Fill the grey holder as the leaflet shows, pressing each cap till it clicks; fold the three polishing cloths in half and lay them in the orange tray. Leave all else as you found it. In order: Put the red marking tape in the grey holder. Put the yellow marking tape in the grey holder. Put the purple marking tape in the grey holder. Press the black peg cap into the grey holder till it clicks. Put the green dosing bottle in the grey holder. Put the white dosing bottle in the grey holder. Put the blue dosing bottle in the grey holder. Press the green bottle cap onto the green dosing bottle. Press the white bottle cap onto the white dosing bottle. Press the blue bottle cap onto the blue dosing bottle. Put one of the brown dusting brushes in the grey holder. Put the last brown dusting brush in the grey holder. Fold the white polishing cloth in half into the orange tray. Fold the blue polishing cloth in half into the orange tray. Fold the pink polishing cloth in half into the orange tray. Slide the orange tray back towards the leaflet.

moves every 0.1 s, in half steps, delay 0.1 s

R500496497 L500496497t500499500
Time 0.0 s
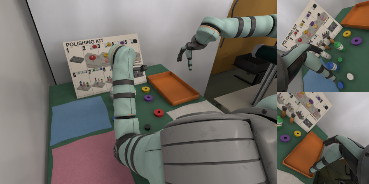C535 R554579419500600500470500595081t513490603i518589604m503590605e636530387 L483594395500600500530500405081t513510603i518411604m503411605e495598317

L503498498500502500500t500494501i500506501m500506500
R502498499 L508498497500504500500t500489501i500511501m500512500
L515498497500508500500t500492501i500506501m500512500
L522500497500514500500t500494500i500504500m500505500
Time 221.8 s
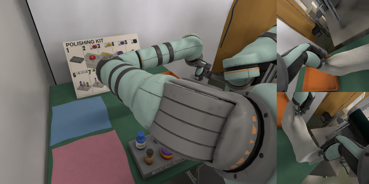C535 R582589363500600500571500570000t514537602i518550605m503548604e626504351 L565589400502600502429503429000t513462602i520453605m504452604e481554354

R500496527 L498496526505498497500
R500496532500498503500 L497496531507498495500
R499496537501498504500 L497496534508498494500
R497496541501500504500 L496494539510496493500
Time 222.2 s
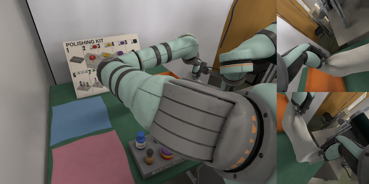C535 R581589370498600500571502570000t514537602i518550605m503548604e627505352 L564589408506600506430509429000t513462602i520453605m504452604e481556354

R498494546501500504500 L495494545510496493500
R497494551 L493494549511496492500
R496494557501498504500 L494494553513496491500
R495494559501498504500 L494494558514496492500
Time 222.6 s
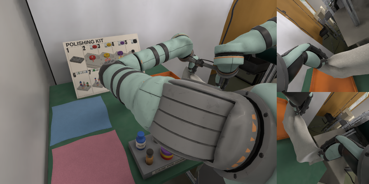C535 R579588382495600500571504571000t514537602i518549605m503548604e629507353 L563588419512598514433518428000t513462602i520453605m504452604e483558354

R497494561501500504500 L494494561514496492500
R497494561502500506500 L492494562513494491500
R495494562502498506500 L494494561513494491500
R495494562501498504500 L494492561515496490500
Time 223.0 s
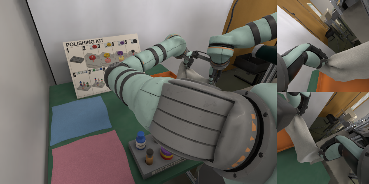C535 R578587397492600499570507571000t514537602i518549605m503548604e628510354 L561588434517596524437529428000t513462602i520453605m504452604e487561356

R495492562501500504500 L492492562515496490500
R495492562502500506500 L494494561514494492500
R497494561 L494494558514494492500
R496494557502498503500 L495494555513496491500
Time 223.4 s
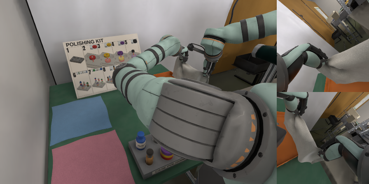C535 R576587411489599499570509571000t514537602i518549605m503548604e624516355 L559587448523591533442540429000t513462602i520453605m504452604e493562358

R497494551502498506500 L495492552513496491500
R496494549 L496492549513494494500
R497498544501500504500 L495496542514494492500
R499500540502498506500 L495500538515494490500
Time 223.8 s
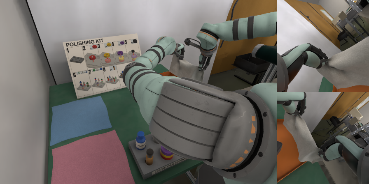C535 R575586424485599498569512572000t514537602i518549605m503548604e619522356 L558587461528586543448552432000t513462602i520453605m504452604e501562361

R497506534 L497506534510496493500
R498514528 L500510527
R500520517 L500516514
R501522504 L501520504
